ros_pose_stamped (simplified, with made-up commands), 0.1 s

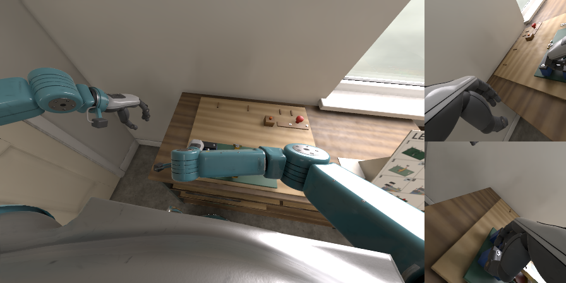R 358 114 77, 0 0 -100, 100 1 0, 5, tips 18 32 107, 18 62 108, 6 44 74. L 411 321 199, 0 0 -100, -94 34 0, 33, tips 15 -23 124, 23 -70 126, 7 -71 126. Base. Camera 130 12 587, 53 9 -85, 17 -99 0
right_pose: {position: {x: 0.3577, y: 0.1139, z: 0.0769}, orientation: {x: 0.702, y: 0.712, z: -0.001, w: 0.001}}
right_gripper: {position: 0.0055}
right_thumb: {thumb_x: 0.0178, thumb_y: 0.0322, thumb_z: 0.1068}
right_index: {index_x: 0.0180, index_y: 0.0617, index_z: 0.1081}
right_middle: {middle_x: 0.0065, middle_y: 0.0436, middle_z: 0.0739}
left_pose: {position: {x: 0.4110, y: 0.3210, z: 0.1991}, orientation: {x: -0.575, y: 0.818, z: -0.001, w: 0.001}}
left_gripper: {position: 0.0333}
left_thumb: {thumb_x: 0.0151, thumb_y: -0.0226, thumb_z: 0.1244}
left_index: {index_x: 0.0235, index_y: -0.0704, index_z: 0.1257}
left_middle: {middle_x: 0.0067, middle_y: -0.0713, middle_z: 0.1257}
base: {forward: 0.0000, left: 0.0000, turn_left: 0.000}

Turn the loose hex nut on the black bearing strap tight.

right_pose: {position: {x: 0.3517, y: 0.0961, z: 0.0772}, orientation: {x: 0.702, y: 0.712, z: 0.000, w: 0.001}}
right_gripper: {position: 0.0049}
right_thumb: {thumb_x: 0.0181, thumb_y: 0.0329, thumb_z: 0.1067}
right_index: {index_x: 0.0178, index_y: 0.0610, index_z: 0.1073}
right_middle: {middle_x: 0.0064, middle_y: 0.0429, middle_z: 0.0737}
left_pose: {position: {x: 0.4111, y: 0.3206, z: 0.1992}, orientation: {x: -0.575, y: 0.818, z: -0.001, w: 0.001}}
left_gripper: {position: 0.0331}
left_thumb: {thumb_x: 0.0150, thumb_y: -0.0223, thumb_z: 0.1244}
left_index: {index_x: 0.0234, index_y: -0.0704, index_z: 0.1257}
left_middle: {middle_x: 0.0066, middle_y: -0.0715, middle_z: 0.1257}
base: {forward: 0.0001, left: 0.0001, turn_left: 0.000}
